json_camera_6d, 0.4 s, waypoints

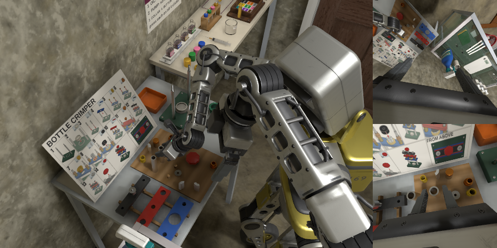R -93 98 1319, -56 23 80, 50 -67 55, 37. L 61 58 730, -29 61 74, 3 78 -63, 110. Base. Camera 1953, 0 -63 -78
{"right": {"position": [-0.093, 0.098, 1.319], "rotation": [-0.665, -0.701, -0.260, 0.497, -0.674, 0.546], "gripper": 0.037}, "left": {"position": [0.061, 0.058, 0.730], "rotation": [0.957, 0.159, 0.244, 0.030, 0.780, -0.625], "gripper": 0.110}, "base": [0.000, 0.000, 0.000]}

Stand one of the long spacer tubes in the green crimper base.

{"right": {"position": [-0.093, 0.099, 1.319], "rotation": [-0.665, -0.701, -0.259, 0.497, -0.674, 0.546], "gripper": 0.010}, "left": {"position": [0.061, 0.058, 0.730], "rotation": [0.957, 0.159, 0.244, 0.030, 0.780, -0.625], "gripper": 0.110}, "base": [0.000, 0.000, 0.000]}
